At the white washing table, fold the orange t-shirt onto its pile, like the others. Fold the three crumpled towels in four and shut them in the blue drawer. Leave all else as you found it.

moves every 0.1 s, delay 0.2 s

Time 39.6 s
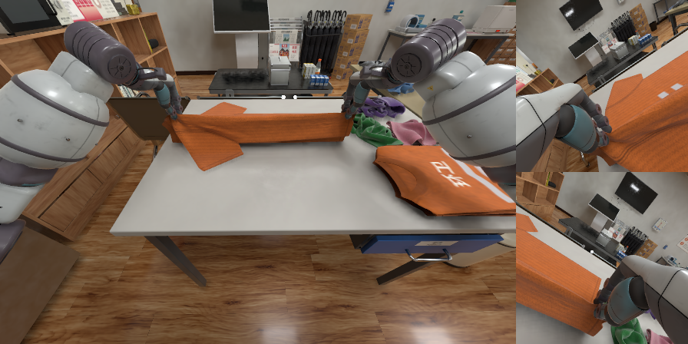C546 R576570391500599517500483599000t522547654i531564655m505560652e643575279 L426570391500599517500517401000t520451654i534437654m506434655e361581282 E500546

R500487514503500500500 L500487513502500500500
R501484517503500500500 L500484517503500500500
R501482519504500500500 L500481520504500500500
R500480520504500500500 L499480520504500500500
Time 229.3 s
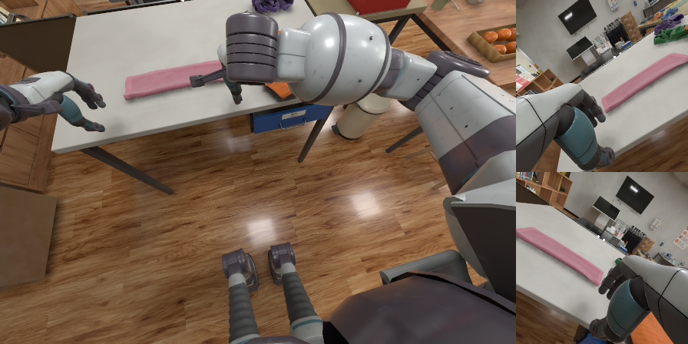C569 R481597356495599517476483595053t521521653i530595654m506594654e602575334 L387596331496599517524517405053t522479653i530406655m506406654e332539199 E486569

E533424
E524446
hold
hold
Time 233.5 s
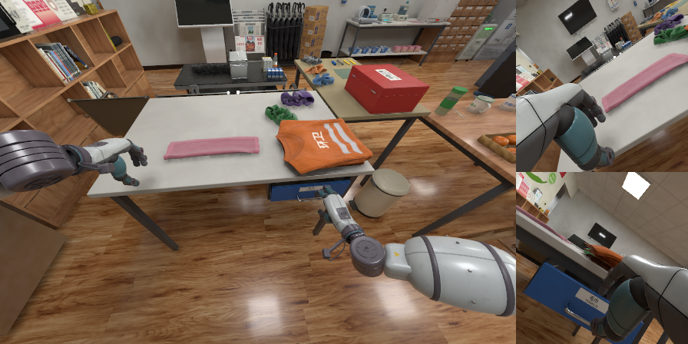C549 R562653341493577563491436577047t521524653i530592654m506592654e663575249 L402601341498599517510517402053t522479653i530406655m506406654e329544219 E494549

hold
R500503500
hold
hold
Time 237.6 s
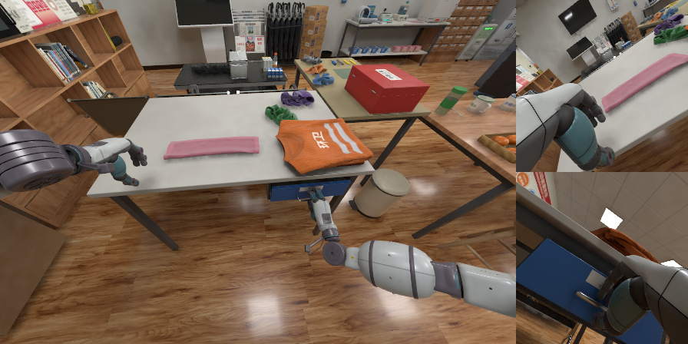C549 R561673361491550586495414550027t521534653i530581654m506582654e647602255 L402601341498598517510517402053t522479653i530406655m506406654e329544219 E494549

R500501502t500502500i500501501m500499501
Rt500506500i500497501m500496501e499499504
hold
Rt500505500i500496500m500494500
Rt500505500i500495500m500494500
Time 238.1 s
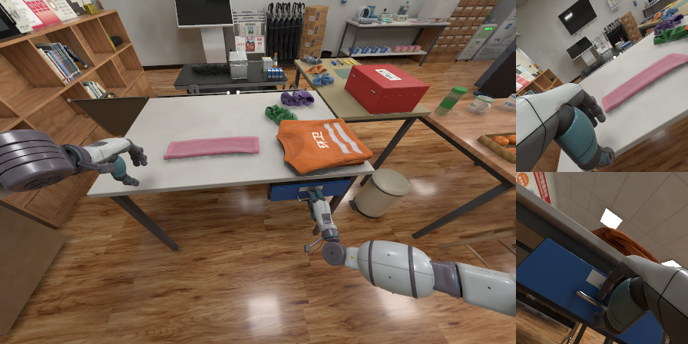C549 R561673361491550586495413550021t522537653i530578655m506580655e647602256 L402601341498598517510517402053t522479653i530406655m506406654e329544219 E494549

Rt500505500m500494500
Rt500505500i500496500m500494500
Rt499500500i500495500m500494500
Rt500499499i500495500m500494499
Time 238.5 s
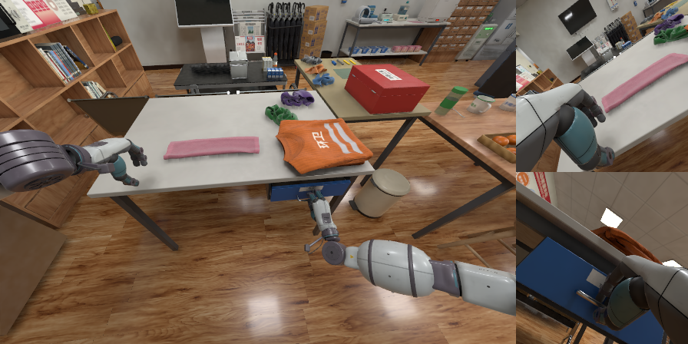C549 R561674361492550586495414550010t522543654i530573655m506572655e647602256 L402601341498599517510517402053t522479653i530406655m506406654e329544219 E494549

Ri500495500m500495499
Ri500495500
Rt501511498i500495498m500498499
Rt502521494i500490495m500496497
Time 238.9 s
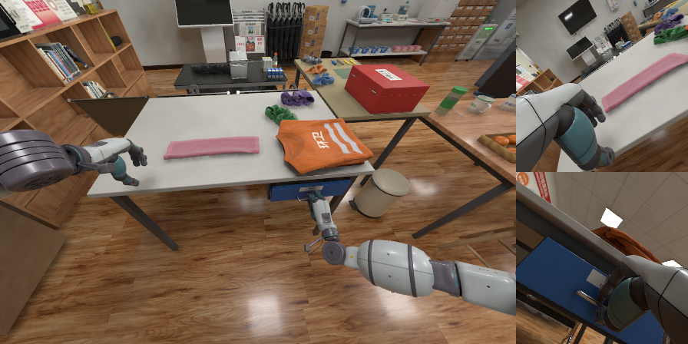C549 R561674361492550586495414550005t522542653i530567655m506566654e647602256 L402601341498599517510517402053t522479653i530406655m506406654e329544219 E494549

Rt503528490i500487493m500493496
hold
Ri499489495
hold
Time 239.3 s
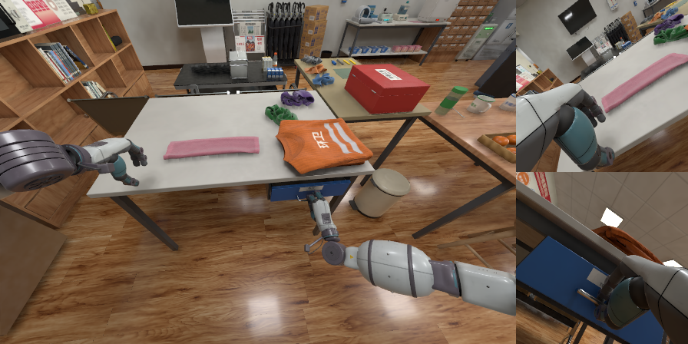C549 R561674361492551586495414550000t522547652i530562652m506563652e647602256 L402601341498599517510517402053t522479653i530406655m506406654e329544219 E494549

Rm501496498
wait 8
R500497498
R500497496
R500497494
R500497492
R500497490
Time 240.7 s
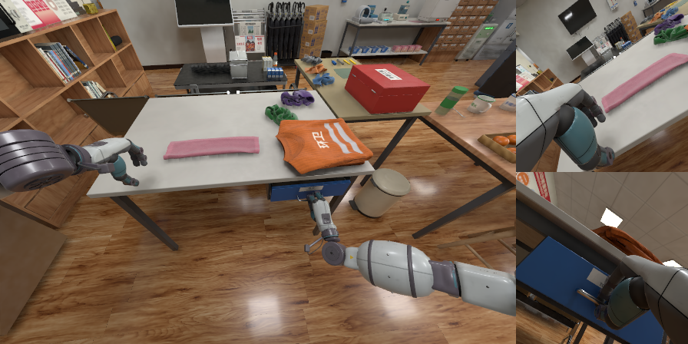C549 R561674361491550586495414550000t522547652i529562652m506562653e647602256 L402601341498599517510517402053t522479653i530406655m506406654e329544219 E494549

R500497488
R501497487
R501497487
R501498487
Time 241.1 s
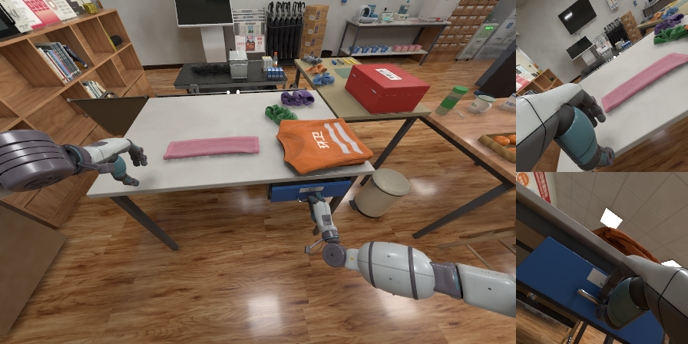C549 R561674359491550586495413550000t522547652i529562652m506563653e647602255 L402601341498599517510517402053t522479653i530406655m506406654e329544219 E494549

R501498487
R501498487
R501498487
R500498487
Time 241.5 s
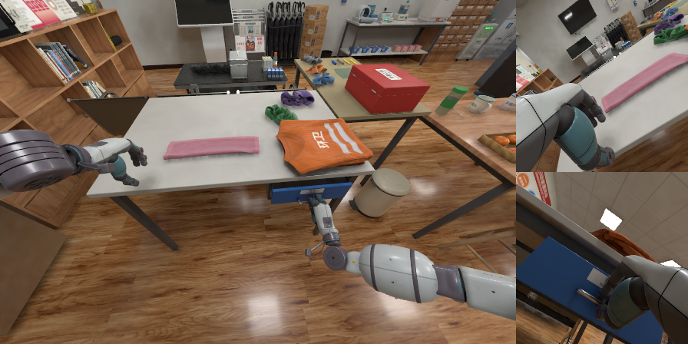C549 R561674356491550586495413550000t522548652i529563653m506563653e648602254 L402601341498599517510517402053t522479653i530406655m506406654e329544219 E494549

R500498487
R500498487
R501498487
R501498487
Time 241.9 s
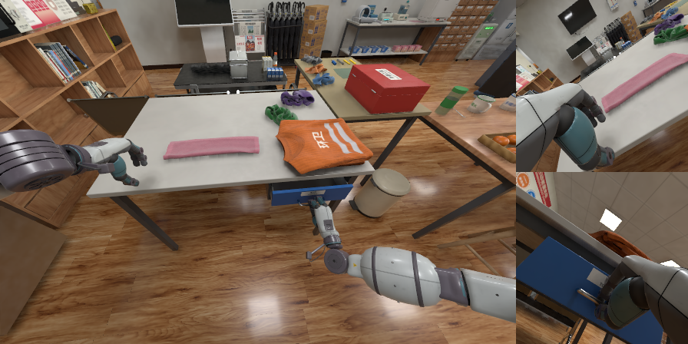C549 R561674354492550586495413550000t522548652i529563653m506563653e648602253 L402601341498599517510517402053t522479653i530406655m506406654e329544219 E494549

R500498488
R500498489
hold
R500498492
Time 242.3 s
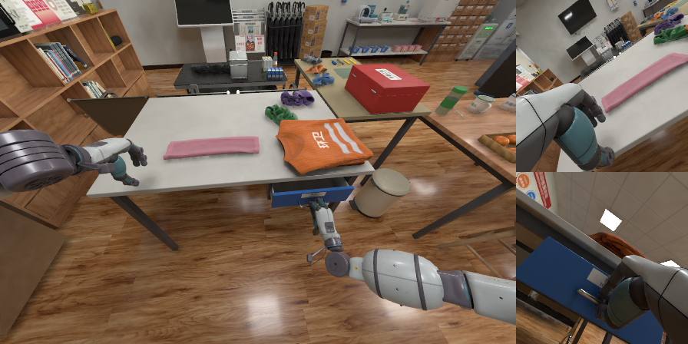C549 R561674352492550586495413550000t522548652i529563653m506563653e649601251 L402601341498599517510517402053t522479653i530406655m506406654e329544219 E494549

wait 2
R500498492
R500498490
R500498488
R500498487
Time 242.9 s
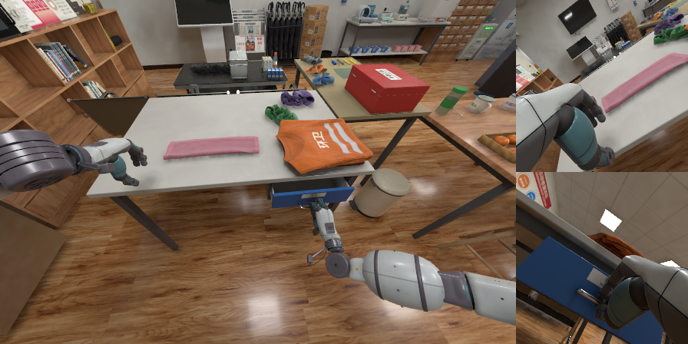C549 R562674351491550586495413550000t522548652i529563653m506563653e649601251 L402601341498599517510517402053t522479653i530406655m506406654e329544219 E494549

R500498487
R500498487
R500498487e504495499
R500498487
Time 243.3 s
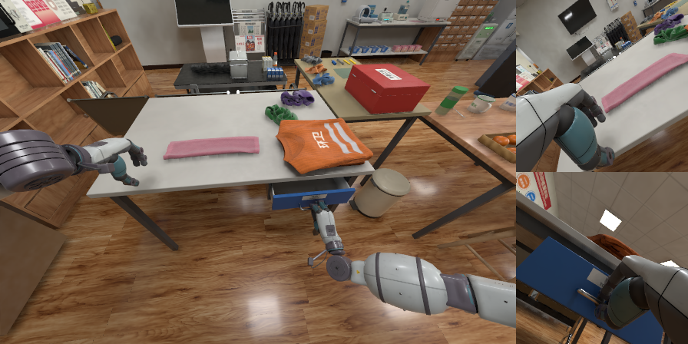C549 R562674349492550586495413550000t522548652i529563653m506563653e649601250 L402601341498599517510517402053t522479653i530406655m506406654e329544219 E494549

R500498487
R500498487
R500498487
R500498487
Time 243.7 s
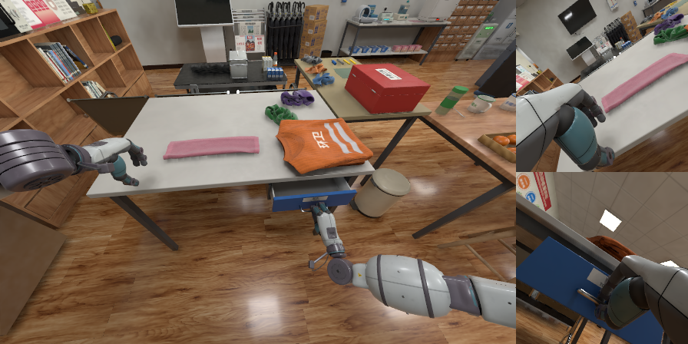C549 R562674346492550586495413550000t522548652i529563653m506563653e650600250 L402601341498599517510517402053t522479653i530406655m506406654e329544219 E494549

R500498487
R500498487
R500498487
R500498487
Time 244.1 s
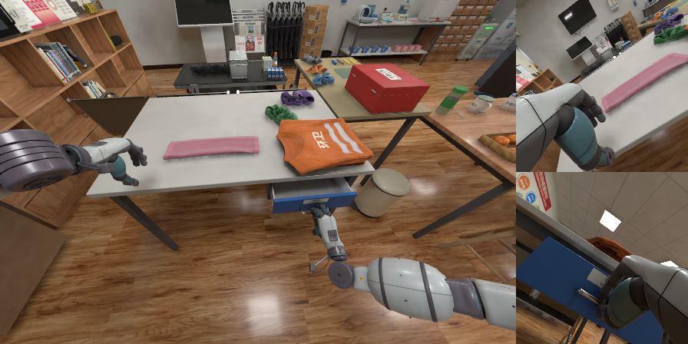C549 R562674344492550586495413550000t522548652i529563653m506563653e651600249 L402601341498599517510517402053t522479653i530406655m506406654e329544219 E494549

R500498486
R500498486
R500498487
R500498487
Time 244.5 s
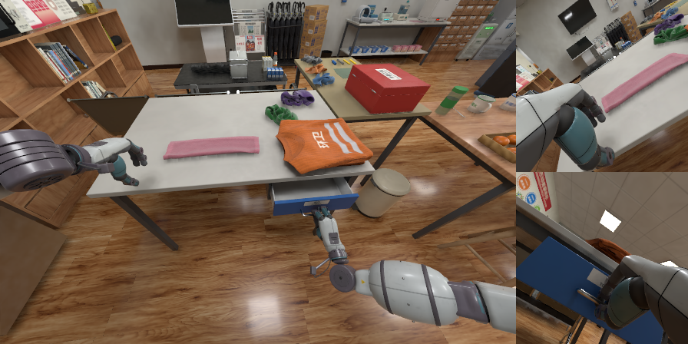C549 R563674341492550586495413550000t522548652i529563653m506563653e651599248 L402601341498599517510517402053t522479653i530406655m506406654e329544219 E494549

R500498487
R500498487
R500498487
R500498487
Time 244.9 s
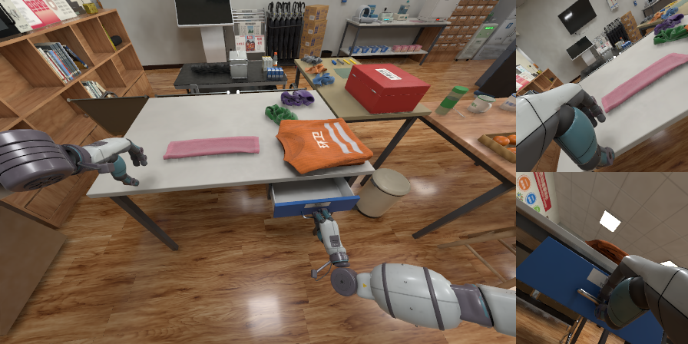C549 R563674339492550586495413550000t522548652i529563653m506563653e652599247 L402601341498599517510517402053t522479653i530406655m506406654e329544219 E494549

R500498487
R500498487
R500498486
R500498486
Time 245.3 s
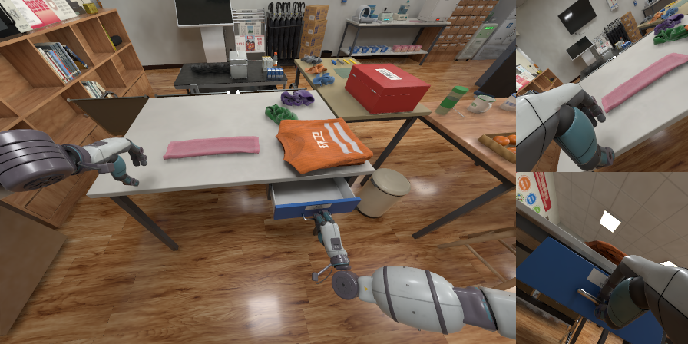C549 R563674336492550586495413550000t522548652i529563653m506563653e652599246 L402601341498599517510517402053t522479653i530406655m506406654e329544219 E494549

R500498487
R500498487
R500498487
R500498486
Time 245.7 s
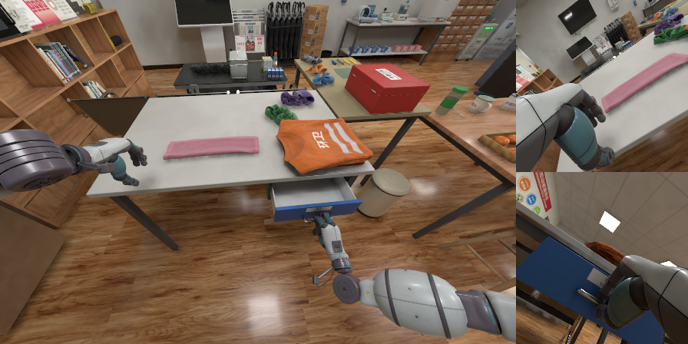C549 R563674334492550586495413550000t522548652i529563653m506563653e653598245 L402601341498599517510517402053t522479653i530406655m506406654e329544219 E494549

R500498486
R500498486
R500498487
R500498487
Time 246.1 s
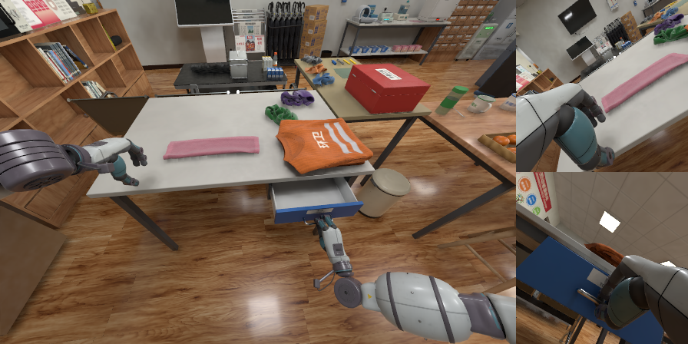C549 R564674331492550586495413550000t522548652i529563653m506563653e653598244 L402601341498599517510517402053t522479653i530406655m506406654e329544219 E494549

R499498487e502497500
R499498487
R500498487
R500498486
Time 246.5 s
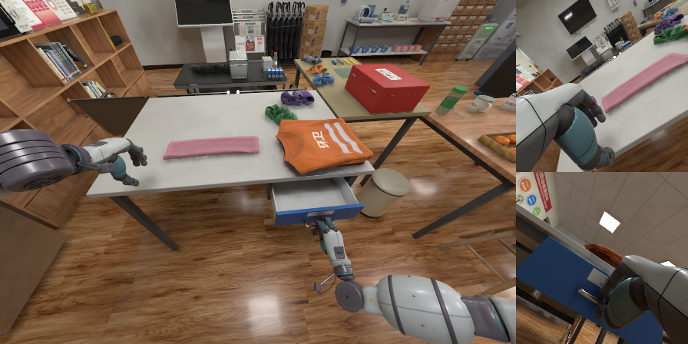C549 R564674329492550586495413550000t521548652i529563653m506563653e654597243 L402601341498599517510517402053t522479653i530406655m506406654e328544219 E494549

R500498486
R499498487
R499498487
R499498487
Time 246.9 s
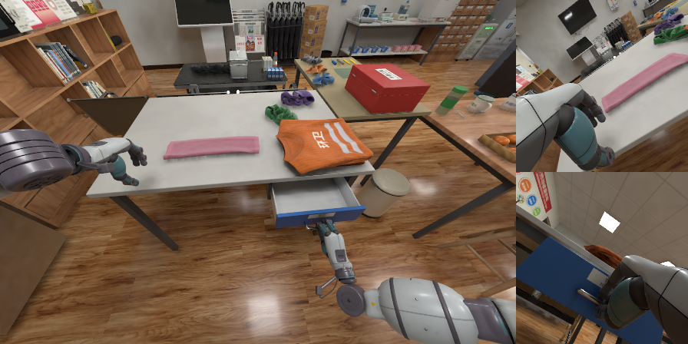C549 R564674326492550586495413550000t521548652i529563653m506563653e654597243 L402601341498599517510517402053t522479653i530406655m506406654e329544219 E494549

R500498486
R500498486
R499498486
R499498487
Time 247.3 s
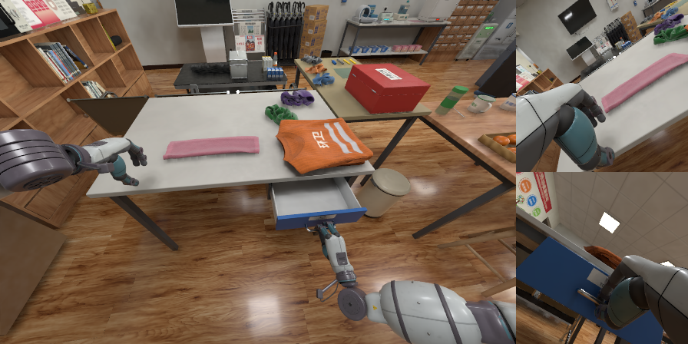C549 R564674324492550586495413550000t521548652i529563653m506563653e654597242 L402601341498599517510517402053t522479653i530406655m506406654e329544219 E494549

R499498487m500494497
R500498486
R500498486
R499498487
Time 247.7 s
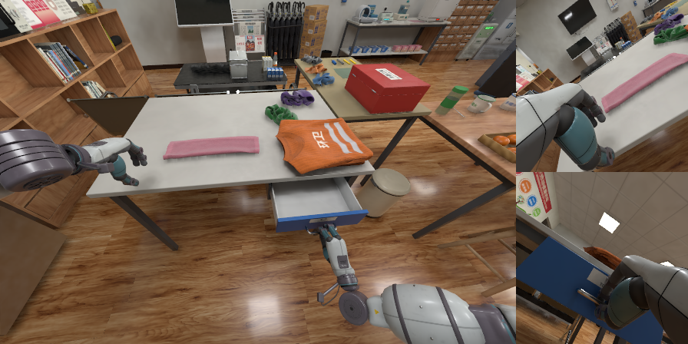C549 R564674321492550586495413550000t521548652i529563653m506563653e655596241 L402601341498599517510517402053t522479653i530406655m506406654e328544219 E494549

R499498487
R499498487
R500498486
R500498486
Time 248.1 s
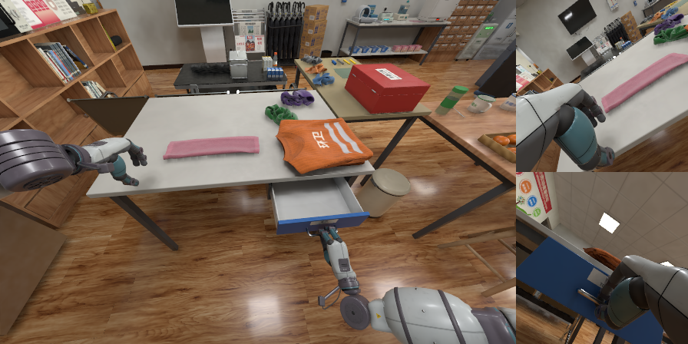C549 R565674319492550586495413550000t521548652i529563653m506563653e655596240 L402601341498599517510517402053t522479653i530406655m506406654e328544219 E494549

R499498486
R499498487
R499498487
R499498487
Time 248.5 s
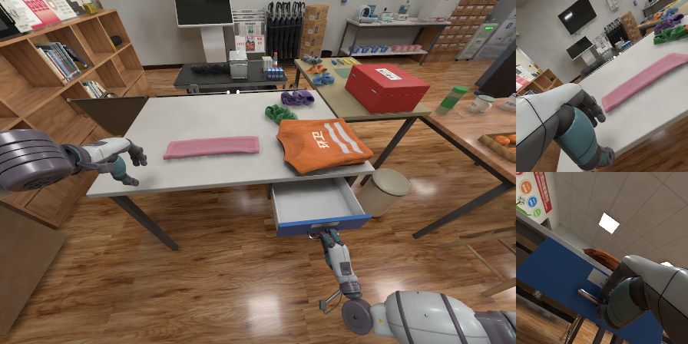C549 R565674316492550586495413550000t521548652i529563653m506563653e655596239 L402601341498599517510517402053t522479653i530406655m506406654e329544219 E494549

R499498487
R499498486
R499498486
R499498486
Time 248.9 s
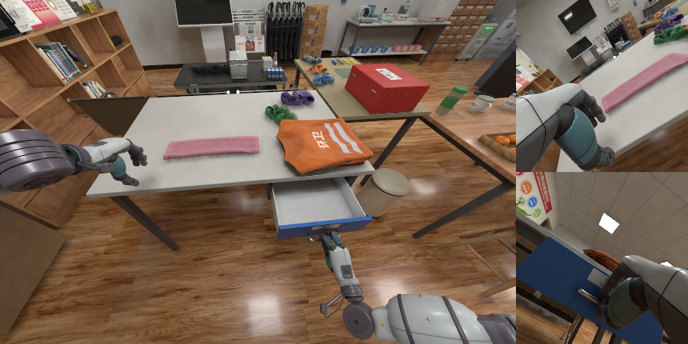C549 R565674314492550586495413550000t521548652i529563653m506563653e656595238 L402601341498599517510517402053t522479653i530406655m506406654e328544219 E494549

R499498487
R499499487
R499499486
R499498486
